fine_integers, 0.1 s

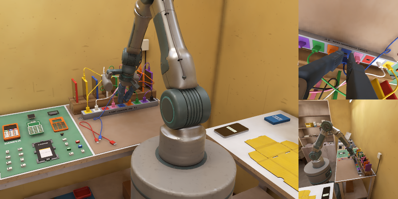R 541 189 66, 27 18 -95, -40 92 6, 14. Base. Camera -764 212 622, 91 -11 -39, -11 -99 3
54096,18917,6611,-5610,27754,1840,1382,0,0,0

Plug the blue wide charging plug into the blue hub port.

54003,19035,5868,-5636,27762,1931,13,-15,7,2
